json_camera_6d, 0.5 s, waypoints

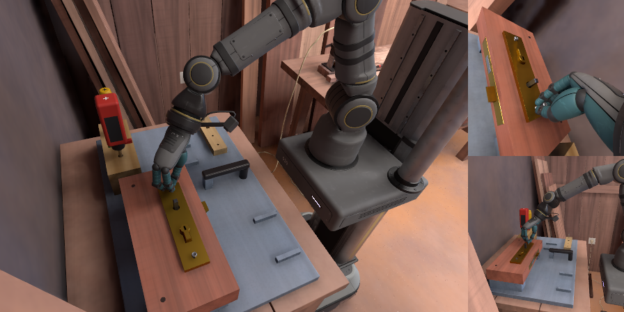R -125 55 576, -14 73 67, -51 53 -68, 0, tips 13 34 104, 20 44 105, 5 45 105. Base. Camera 1420, 7 -72 -69
{"arm": {"position": [-0.125, 0.055, 0.576], "rotation": [0.852, 0.433, -0.294, -0.505, 0.532, -0.679], "gripper": 0.000, "thumb": [0.013, 0.034, 0.104], "index": [0.020, 0.044, 0.105], "middle": [0.005, 0.045, 0.105]}, "base": [0.000, 0.000, 0.000]}

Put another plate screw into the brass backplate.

{"arm": {"position": [-0.124, 0.058, 0.578], "rotation": [0.845, 0.459, -0.273, -0.506, 0.525, -0.684], "gripper": 0.000, "thumb": [0.013, 0.034, 0.103], "index": [0.020, 0.044, 0.105], "middle": [0.005, 0.045, 0.104]}, "base": [0.000, 0.000, 0.000]}
